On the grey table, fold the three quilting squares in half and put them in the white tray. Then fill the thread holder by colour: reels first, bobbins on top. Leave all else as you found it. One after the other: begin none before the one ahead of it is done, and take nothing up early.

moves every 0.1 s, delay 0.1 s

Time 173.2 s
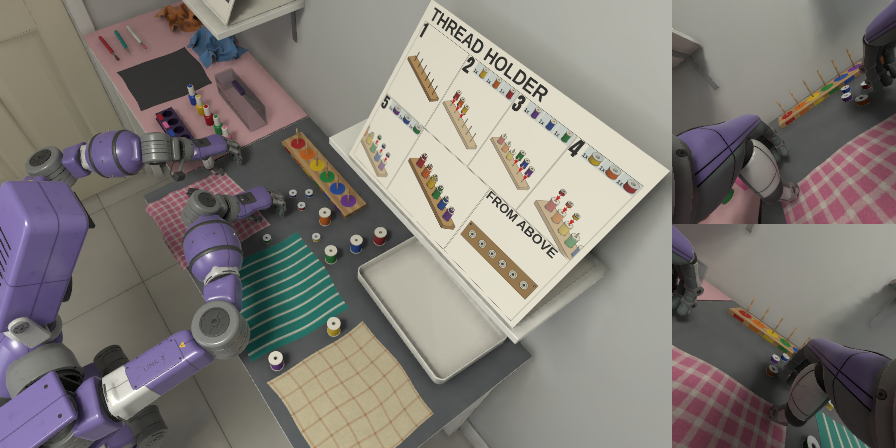C556 R457766439525595518578469555039t515521624i521575625m504575625r488575622e447730344 L427766478526595517422531445040t515481624i521425625m504425625r488425622e322745455

R505503504 L503503503
R504502503 L502502503
R503500502t501501500 L501499503
R502496501t500501500 L501495502
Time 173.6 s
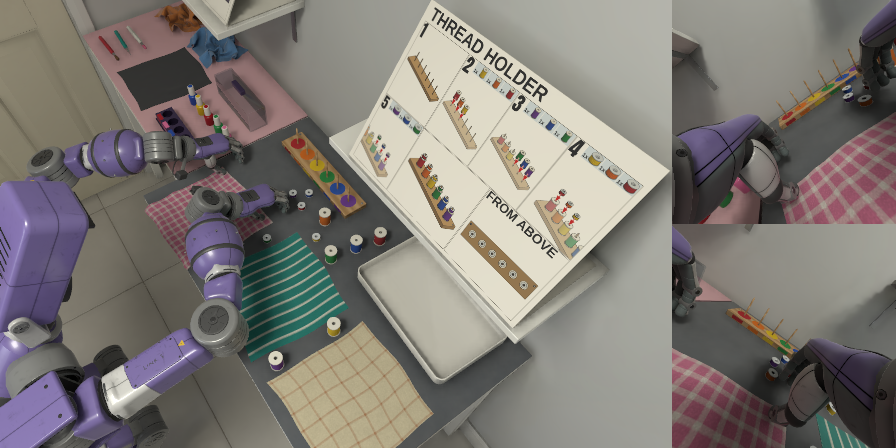C556 R458766441525595518578469555040t516520624i521575625m504575625r488575622e446730345 L428766479526595517422531445040t515480624i521425625m504425625r488425622e323745455

R501491501 L500491500
R500487500t499499500 L500488499t500501500
R497489498 L498489498500500501500
R495491496499500501500t499497500i500501500m500501500r500501500 L495491496499500502500t501502500i500499500m500499500r500499500
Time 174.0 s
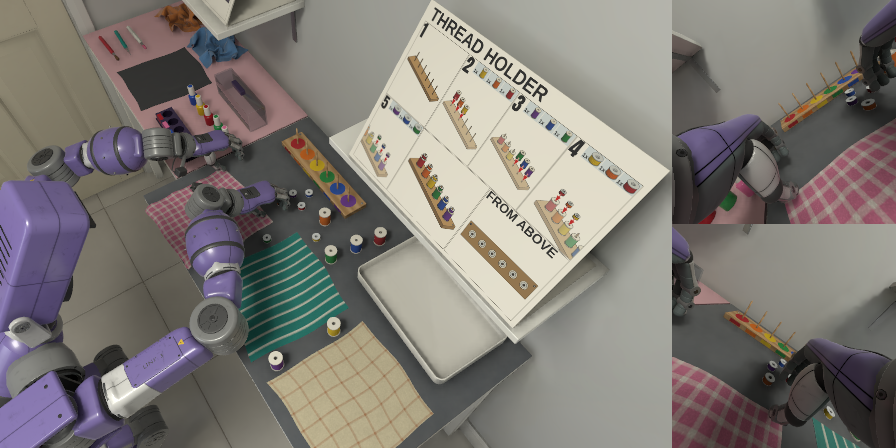C556 R459762441525595518578469555039t516521624i521575625m504575625r488575622e446728345 L428763479526595518422531445039t514480624i521425625m504425625r488425622e324744455

R491492493498500503500t500498500 L490492493498500502500
R486492490497500504500t500497500i500502500m500502500r500502500 L486492491498500503500t500503500i500498500m500498500r500498500
R482492488497500504500 L483492488497500504500t500502500
R479492486497500505500t500497500i500502500m500502500r500503500 L480492485496500505500t500503500i500498500m500497500r500498500
